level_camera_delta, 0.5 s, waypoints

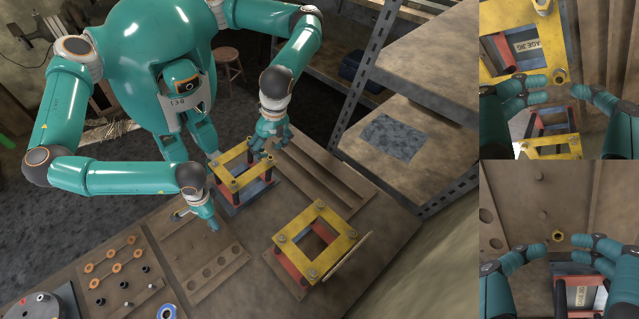R -128 659 273, 0 100 0, -63 0 78, 29, tips 0 -23 129, 12 22 131, -12 23 130. L 66 537 429, 0 100 -1, 92 0 39, 27, tips 0 23 129, 12 -22 130, -12 -22 130. Base. Camera 705, -4 80 60, 100 5 0

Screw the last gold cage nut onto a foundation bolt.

R504545500499512500501t500500500i500500500m500500500 Lt500500501i500500500m500500500
